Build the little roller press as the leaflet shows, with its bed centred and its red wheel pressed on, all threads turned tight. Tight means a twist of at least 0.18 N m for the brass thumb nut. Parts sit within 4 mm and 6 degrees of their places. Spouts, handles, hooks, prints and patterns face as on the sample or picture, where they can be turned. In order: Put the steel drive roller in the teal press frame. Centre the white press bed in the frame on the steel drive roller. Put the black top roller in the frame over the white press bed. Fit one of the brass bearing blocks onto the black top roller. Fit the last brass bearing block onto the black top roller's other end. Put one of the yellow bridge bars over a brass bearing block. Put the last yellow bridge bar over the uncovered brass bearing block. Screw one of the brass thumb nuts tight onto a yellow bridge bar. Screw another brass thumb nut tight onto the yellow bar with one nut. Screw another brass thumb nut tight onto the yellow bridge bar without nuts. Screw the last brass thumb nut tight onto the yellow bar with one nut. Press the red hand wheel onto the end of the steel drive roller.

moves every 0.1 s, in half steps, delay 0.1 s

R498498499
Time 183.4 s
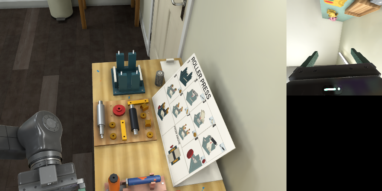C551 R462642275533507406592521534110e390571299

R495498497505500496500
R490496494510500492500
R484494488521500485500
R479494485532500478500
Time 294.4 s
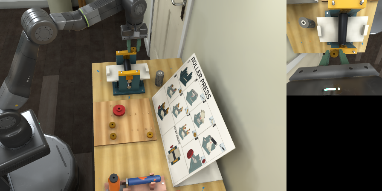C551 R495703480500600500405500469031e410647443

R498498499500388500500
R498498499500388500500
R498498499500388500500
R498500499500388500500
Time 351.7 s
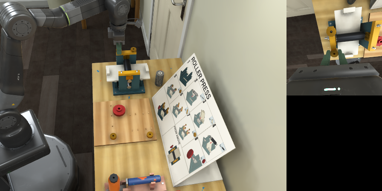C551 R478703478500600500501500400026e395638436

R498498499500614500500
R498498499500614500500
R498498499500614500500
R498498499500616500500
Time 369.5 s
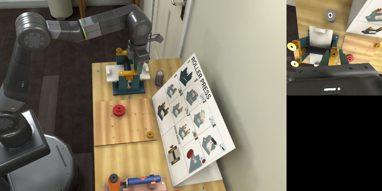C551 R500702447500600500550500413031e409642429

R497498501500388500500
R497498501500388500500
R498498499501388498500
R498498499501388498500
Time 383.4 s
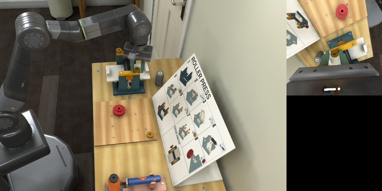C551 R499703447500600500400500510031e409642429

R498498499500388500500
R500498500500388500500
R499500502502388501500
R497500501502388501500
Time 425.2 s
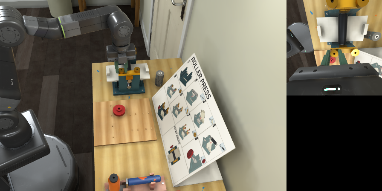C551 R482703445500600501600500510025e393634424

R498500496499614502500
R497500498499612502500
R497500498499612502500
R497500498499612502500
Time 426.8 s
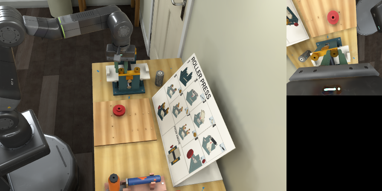C551 R482703445500600500402500520025e393634424

R498500499500566500500
R498500499500536500500
R498500499500514500500
hold
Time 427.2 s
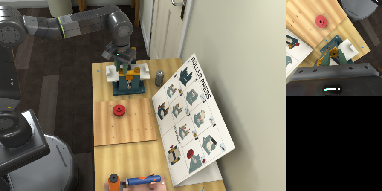C551 R482703445500600500413500549025e393634424

hold
R498500499500498500510
R498500499500498500506
hold
hold
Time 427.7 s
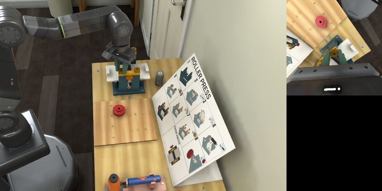C551 R482703445500600500413500549035e393634424

R498498499500496500500
R498498499500476500500
R497498501500450500500
R497498501500422500500
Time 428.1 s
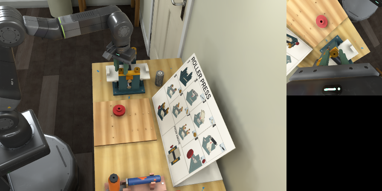C551 R483703445500600500407500538031e393634424

R497498501500400500500
R498498499500390500500
R498498499500388500500
R498498499500388500500
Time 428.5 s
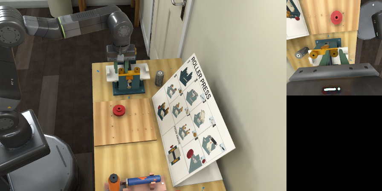C551 R482703445500600500403500476031e393634424

R498498499500386500500
R498498499500386500500
R498498499500388500500
R498500499500388500500
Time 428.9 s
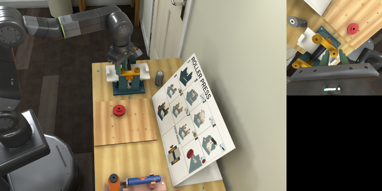C551 R482703445500600500453500412031e393634424

R498500499500388500500
R497498501500388500500
R497498501500388500500
R498498499500388500500
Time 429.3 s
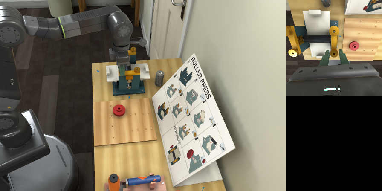C551 R482703445500600500534500406031e393634424

R498498499500388500500
R498498499500388500500
R498500499500388500500
R498500499500388500500
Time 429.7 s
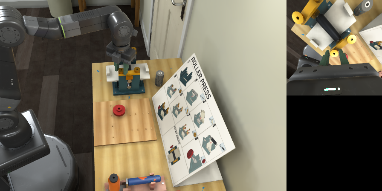C551 R482703445500600500592500462031e393634424

R498498499500388500500
R498498499500388500500
R498498499500388500500
R497498501500388500500
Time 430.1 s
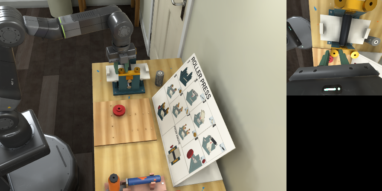C551 R483703445500600500586500552031e393634424

R497498501500386500500
R498500499501386498500
R498500499503392499500
R498498499500410500500
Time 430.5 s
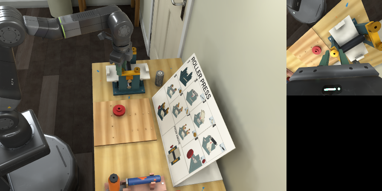C551 R483703445500600500529500596031e393634424

R497498501500432500500
R497498501500462500500
hold
hold
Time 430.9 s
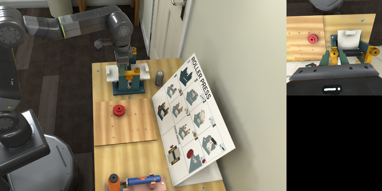C551 R482703445500600500478500598031e393634424

R498498499500502500469
hold
hold
hold
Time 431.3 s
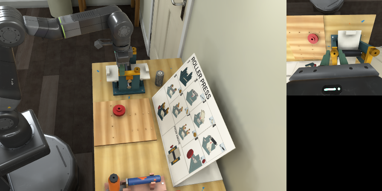C551 R482703445500600500478500598026e393634424

R498500499500504500500
R498500499500524500500
R498500499500550500500
R498500499500578500500
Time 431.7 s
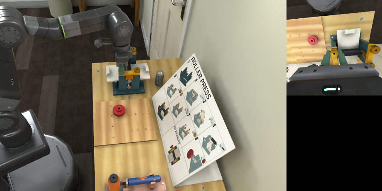C551 R482703445500600500496500600025e393634424

R499500497500600500500
R499500497500610500500
R499500497500612500500
R499500497498612499500
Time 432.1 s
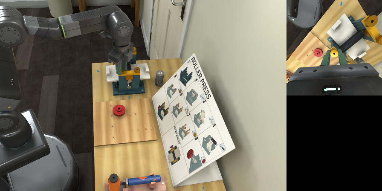C551 R482703445500600500560500580025e393634424

R499500497498612499500
R498500496500612500500
R497500498500614500500
R497500498500614500500
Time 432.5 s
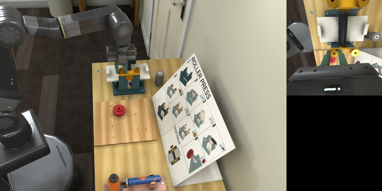C551 R482703445500600501600500510025e393634424

R497500498499612502500
R497500498499612502500
R497500498499612502500
R497500498500612500500
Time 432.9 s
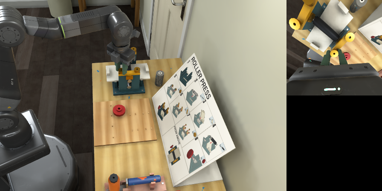C551 R482703445500600500567500425025e393634424

R497500498500612500500
R497500498499612502500
R497500498499612502500
R497500498500612500500
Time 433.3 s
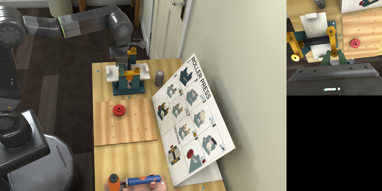C551 R482703445500600500500500400025e393634424

R497500498500614500500
R497500498500614500500
R497500498500612500500
R498500499500612500500
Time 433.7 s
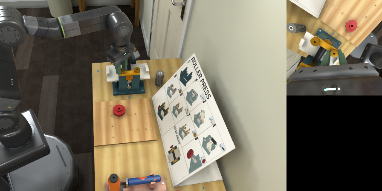C551 R482703445500600500419500441025e393634424

R498500499500612500500
R498500499500612500500
R498500499500608500500
R498500499500590500500
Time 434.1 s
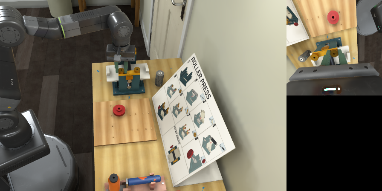C551 R482703445500600500402500519025e393634424

R498500499500568500500
R498500499500538500500
hold
hold
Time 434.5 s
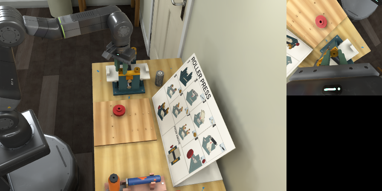C551 R482703445500600500413500549025e393634424

R498500499500500500510
R498500499500500500506
hold
hold
R498498499500494500500
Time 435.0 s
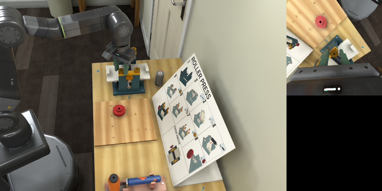C551 R483703445500600500413500549035e393634424

R498498499500464500500
R498498499500432500500
R497498501500408500500
R497498501500394500500
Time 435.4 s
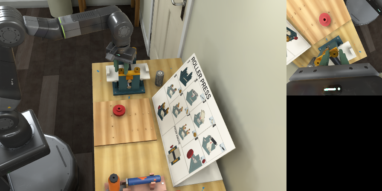C551 R483703445500600500403500525031e393634424

R498498499500388500500
R497498498500388500500
R497498498500388500500
R497498501500388500500
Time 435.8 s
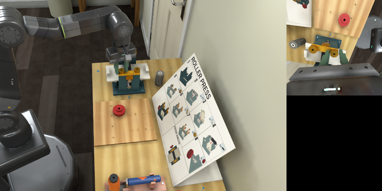C551 R482703445500600500415500448031e393634424

R498498499500388500500
R498500499500386500500
R498500499500386500500
R498498499500388500500
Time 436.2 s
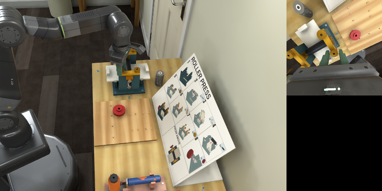C551 R482703445500600500482500402031e393634424

R498498499500388500500
R498498499500388500500
R497498501500388500500
R497498501500388500500
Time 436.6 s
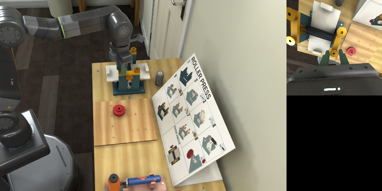C551 R482703445500600500569500427031e393634424

R498498499500388500500
R498500499500388500500
R498500499500388500500
R498498499500388500500
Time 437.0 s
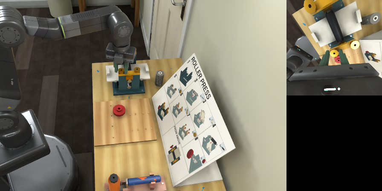C551 R482703445500600500600500502031e393634424

R498498499500388500500
R498498499500388500500
R499498502500388500500
R499498502501390498500
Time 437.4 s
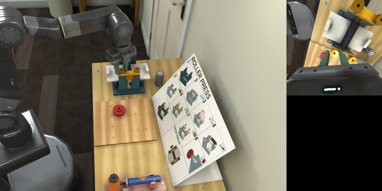C551 R482703445500600500573501568031e393634424

R498500499501398498500
R497498498500414500500
R498498499500450500500
R497498501500482500500
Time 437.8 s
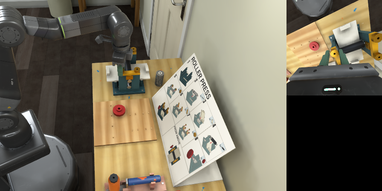C551 R482703445500600500504500600031e393634424

hold
R498498499
R498500499500500500469
hold
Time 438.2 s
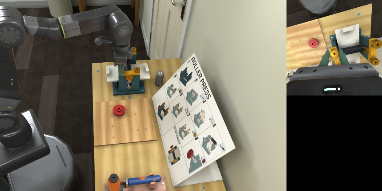C551 R482703445500600500500500600031e393634424

hold
hold
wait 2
R498498499500504500500
R498498499500524500500
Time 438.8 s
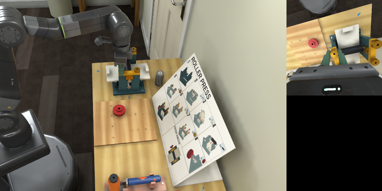C551 R482703445500600500500500600025e393634424

R498498499500548500500
R499498497500578500500
R499498497500600500500
R499498497500610500500
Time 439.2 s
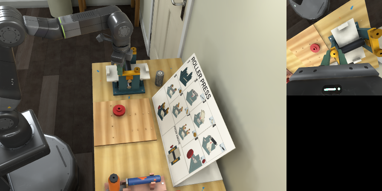C551 R482703445500600500534500594025e393634424

R499498497500612500500
R499498497500612500500
R498498496500612500500
R498498496500614500500
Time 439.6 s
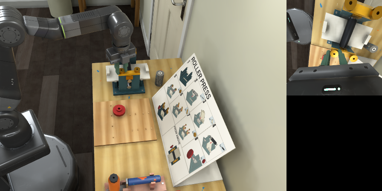C551 R482703445500600500595500530025e393634424

R498498496500614500500
R498498496500612500500
R497498498500612500500
R497498498499612502500
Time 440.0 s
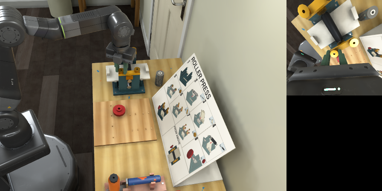C551 R483703445500600501586500449025e393634424

R497498498499612502500
R497496498499612502500
R497496498500614500500
R497496498500614500500
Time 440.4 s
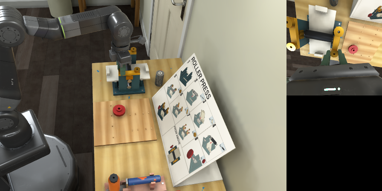C551 R483703445500600500530500405025e393634424

R497496498500612500500
R497496498500612500500
R497496498500612500500
R498496499500614500500
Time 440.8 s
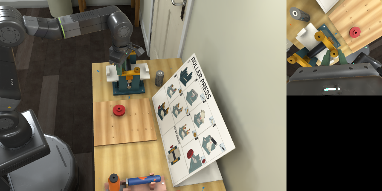C551 R482703445500600500450500413025e393634424

R498496499500616500500
R498498499500616500500
R498498499500612500500
R498498499500594500500
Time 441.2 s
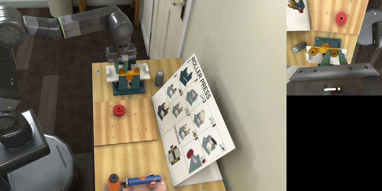C551 R482703445500600500402500478026e393634424

R498498499500568500500
R498498499500536500500
hold
R498498499500506500500
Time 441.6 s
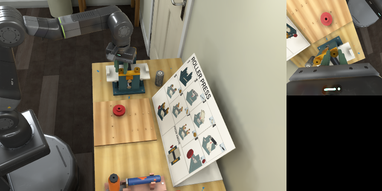C551 R482703445500600500404500527025e393634424

hold
hold
R498498499500504500512
hold
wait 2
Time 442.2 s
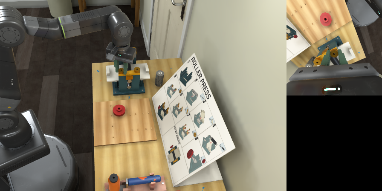C551 R482703445500600500404500529034e393634424

hold
hold
R496484495500500500528
R496474488502500497500
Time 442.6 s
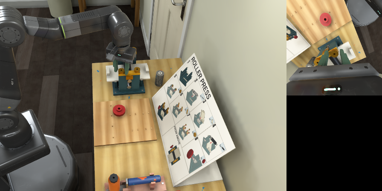C551 R482703445500600500405500530048e393634424

R494488468512506491500
R493512451520510486500
R493522446527514483500
R493524454528514482500
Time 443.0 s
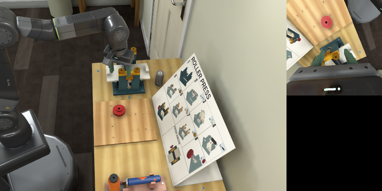C551 R482702437507599510406503535065e385631417

R494522461529514483500
R496520465529514483500
R496520465531514484500
R496518465531512484500
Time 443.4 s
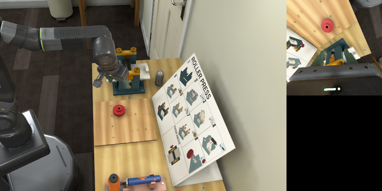C551 R481707430520594528410506544065e379629412

R494518464530512486500
R494520461532512487500
R495524455531512488500
R495528455526510488500
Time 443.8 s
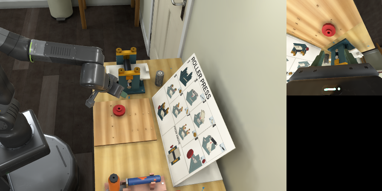C551 R480712420534580548416503554065e375629407

R497534463519506493500
R500536474512504496500
R500532488
R501522498
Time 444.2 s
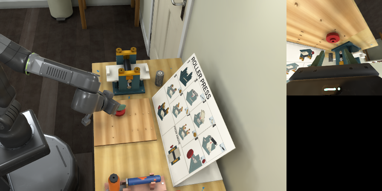C551 R480718413540572556419500558065e378629405

R501510503
hold
hold
hold
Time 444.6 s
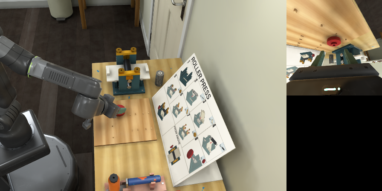C551 R480721413540572556419500558065e380630404

hold
R499500502
hold
hold
R499498502
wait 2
R500510504
R502522508
R505530510
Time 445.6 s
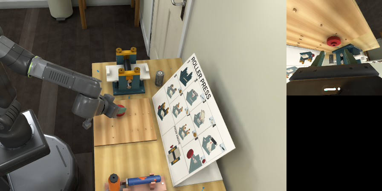C551 R480723414541572556419500558065e382630404

R507532511
R507532511
R505530510
R505520508
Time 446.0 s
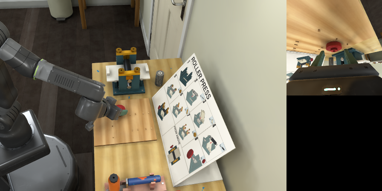C551 R482729416540572556419500558065e386631404

R501514506
hold
hold
R499498502
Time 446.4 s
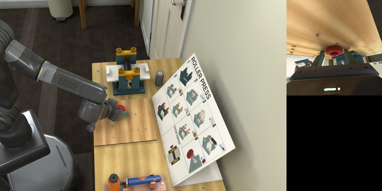C551 R483733417540572556419500558065e388632404

hold
R499498502500500500460
R497498501500500500460
R497498501500500500460
hold
R500500500500500500490
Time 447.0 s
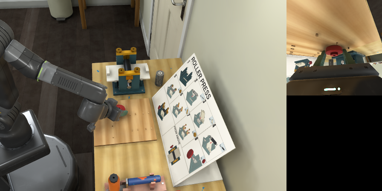C551 R482733417540572556419500558054e388632404

R500500500500500500490
R498500499500500500490
hold
R499500502
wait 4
R498482499
